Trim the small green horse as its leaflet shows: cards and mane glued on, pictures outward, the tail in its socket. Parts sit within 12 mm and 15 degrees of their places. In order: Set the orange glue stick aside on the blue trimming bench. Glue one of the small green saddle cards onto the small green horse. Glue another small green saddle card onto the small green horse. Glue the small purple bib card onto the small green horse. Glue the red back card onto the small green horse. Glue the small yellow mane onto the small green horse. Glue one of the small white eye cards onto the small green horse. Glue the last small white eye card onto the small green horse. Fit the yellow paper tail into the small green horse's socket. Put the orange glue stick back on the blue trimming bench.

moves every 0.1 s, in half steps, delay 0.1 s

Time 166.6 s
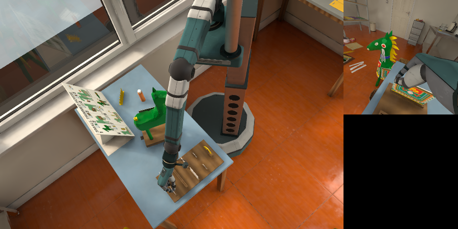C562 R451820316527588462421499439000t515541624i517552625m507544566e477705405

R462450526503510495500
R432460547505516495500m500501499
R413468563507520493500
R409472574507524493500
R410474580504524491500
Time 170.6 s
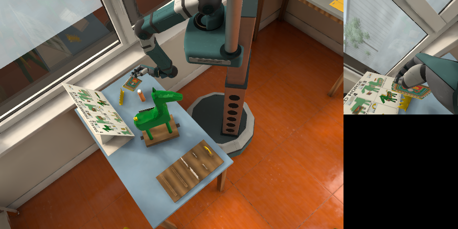C562 R392812484416494446445512583000t516541624i517552625m507546562e430728489

hold
R507500507508502488500
R517500513518502478500
R524502518526502468500
R527504521533500461500
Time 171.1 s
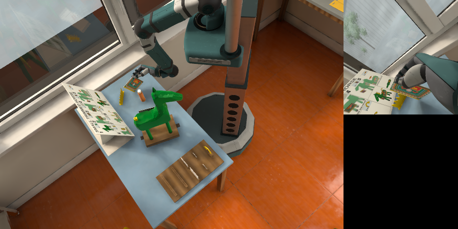C562 R394814485416505447447511584000t516541624i517552625m507546562e429726491

R519502521538496456500
R508498517541490453500
R497496515541484453500
R491496514542478455500
R487496515543474459500
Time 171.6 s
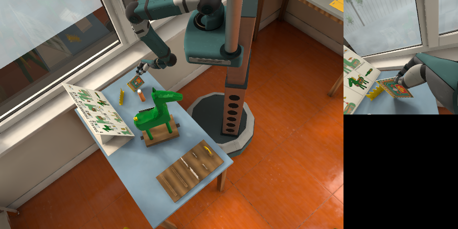C562 R399816491432556453445503583000t517541624i517552625m507546562e424705496

R483496516543468463500
R476496513544464467500
R472496512543460471500t500509497
R469494508540460478500
R471494506537460482500
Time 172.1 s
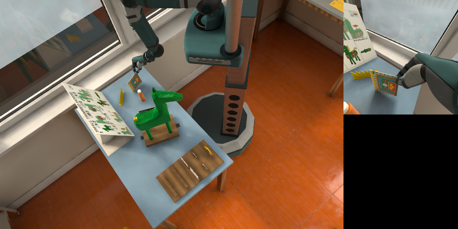C562 R395817495469590469422495562000t517541624i517552625m507546562e424685498

R476496505530466488500
R482498504521476492500
R488498502511486496500
R496496501
R500480500
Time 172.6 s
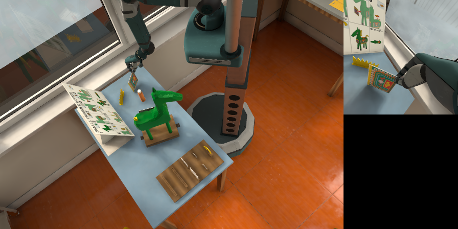C562 R390816497486598486407492537000t516541624i517552625m507546562e425680497

R502466500
R500476500
R500492500
hold
hold
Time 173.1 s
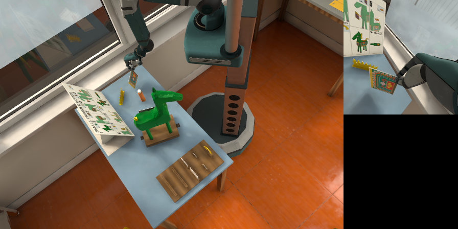C562 R390812497486598486407492537000t516541624i517552625m507546562e426675497

R511464502
R527428505502500498500
R557416509503500495500
R582418510503500493500
R588420513503502493500
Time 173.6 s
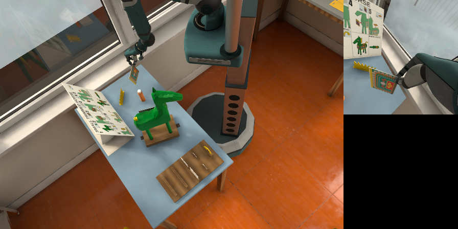C562 R396799498487598487407493537000t516541624i517552625m507546562e430662498

R580428512503502493500
R548456507
R517486503
hold
hold
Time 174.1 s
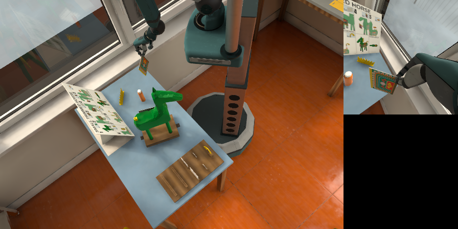C562 R412785500491599489407495538000t516541624i517552625m507546562e438646500

R500498500
R500488500e502488500
R500474500e502474500
R500462500e502462500
R500460500e500460500
